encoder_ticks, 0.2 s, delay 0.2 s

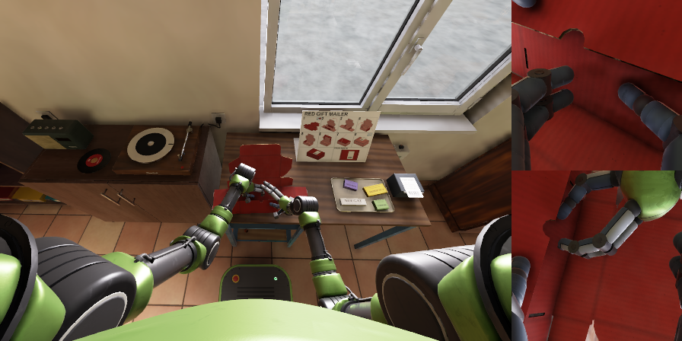R joints -6 -14 101 18 -69 -44, 478 -63 109, 61 66 -42, 31 29 90, 126, tips 0 -71 147, 12 74 147, -12 74 147. L joints -22 15 67 -9 -86 -60, 520 -5 33, 8 -50 -86, -10 86 -50, 39, tips 0 28 145, 12 -28 147, -12 -28 147. Torso joints 714. Base. Head 0 58. Camera 93 -1 946, 53 0 -85, 0 -100 0
1978,1892,3192,2253,1259,1549,126,0,-71,147,12,74,147,-12,74,147,1797,2218,2811,1945,1069,1366,39,0,28,145,12,-28,147,-12,-28,147,714,0,0,2048,2048,2707

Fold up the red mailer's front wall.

2084,1903,3196,2352,1154,1222,126,0,-87,139,12,74,147,-12,73,147,1800,2215,2795,1951,1079,1365,70,0,59,146,12,-28,147,-12,-28,147,713,0,0,2048,2048,2707
